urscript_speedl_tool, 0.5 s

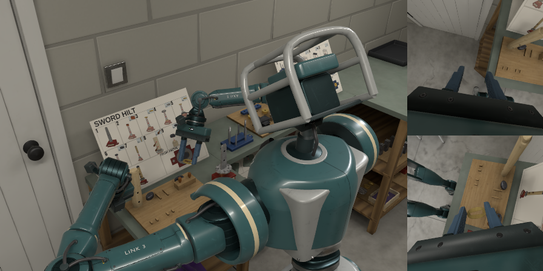R -65 805 1087, -22 86 -46, -90 0 43, 40. L -276 786 818, -24 92 31, 78 -1 62, 48. Base. Camera 1791, -1 55 84, 100 1 0

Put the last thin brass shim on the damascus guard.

speedl(in_tool([-0.049, -0.041, -0.081, 0.36, 0.00, -0.63]), a=5) # right
rq_move(185) # right
speedl(in_tool([0.000, 0.000, 0.000, 0.00, 0.00, 0.00]), a=5) # left
rq_move(144) # left
set_base([0.000, 0.000, 0.000])
